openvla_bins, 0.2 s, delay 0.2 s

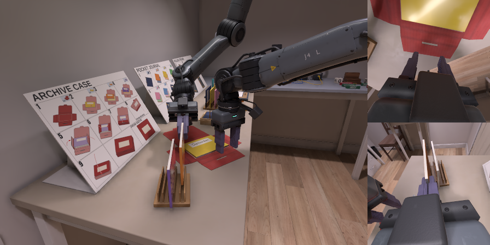R -3 33 596, -1 70 -71, -100 2 4, 5. L 137 74 642, 4 93 37, 85 -22 48, 50. Base. Camera 365, -4 -93 -37

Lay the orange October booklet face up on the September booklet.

135 117 153 127 140 122 14 128 128 128 128 128 128 135 128 128 128
